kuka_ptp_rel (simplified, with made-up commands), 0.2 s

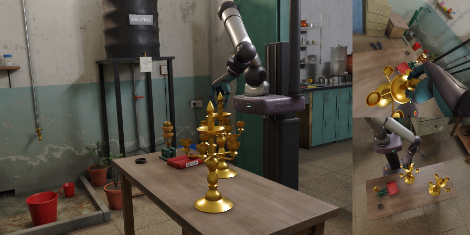R joints -8 27 52 111 124 -79 -41, 381 217 307, 0 2 -100, 60 -80 -1, 23, tips 13 27 124, 23 66 125, 6 66 125, -10 41 58, -22 41 52. Torso joints 735. Base. Camera 1010 1392 462, -34 -93 -15, -94 35 -5

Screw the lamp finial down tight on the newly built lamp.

PTP_REL {A1 -2.13, A2 4.52, A3 -4.35, A4 -8.46, A5 10.66, A6 -7.66, A7 15.44}
GRIP(8.4)
SET_thumb({thumb_x 0.9, thumb_y 0.6, thumb_z 0.1})
SET_little({little_x -0.3, little_y 0.9, little_z -1.0})
